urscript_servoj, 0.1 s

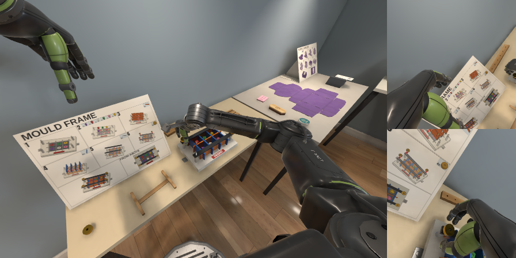R joints 69 36 -72 106 45 -78 57, 531 -105 92, 0 0 -100, 99 17 0, 42, tips 15 17 125, 24 74 125, 6 73 125, -10 41 66, -22 39 59. L joints 124 36 -77 101 90 -102 64, 443 127 424, 0 0 -100, -100 0 0, 96, tips 15 12 123, 21 -106 124, 4 -106 125, -13 -107 122, -28 -104 102. Torso joints 356. Base. Camera 102 -24 551, 70 -22 -68, -29 -96 0
servoj([1.2107, 0.6363, -1.2582, 1.8443, 0.7828, -1.3678, 0.9868]) # right
rq_move(144) # right
set_thumb([0.015, 0.017, 0.125]) # right
set_index([0.024, 0.074, 0.125]) # right
set_middle([0.006, 0.073, 0.125]) # right
set_ring([-0.010, 0.041, 0.066]) # right
set_little([-0.022, 0.039, 0.059]) # right
servoj([2.1675, 0.6357, -1.3429, 1.7634, 1.5698, -1.7740, 1.1241]) # left
rq_move(0) # left
set_thumb([0.015, 0.012, 0.123]) # left
set_index([0.021, -0.106, 0.124]) # left
set_middle([0.004, -0.106, 0.125]) # left
set_ring([-0.013, -0.107, 0.122]) # left
set_little([-0.028, -0.104, 0.102]) # left
set_torso([0.356])
set_base([0.000, 0.000, 0.0000])

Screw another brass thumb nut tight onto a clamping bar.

servoj([1.2111, 0.6366, -1.2575, 1.8432, 0.7860, -1.3686, 0.9849]) # right
rq_move(151) # right
set_thumb([0.015, 0.020, 0.125]) # right
set_middle([0.006, 0.074, 0.125]) # right
set_little([-0.021, 0.039, 0.060]) # right
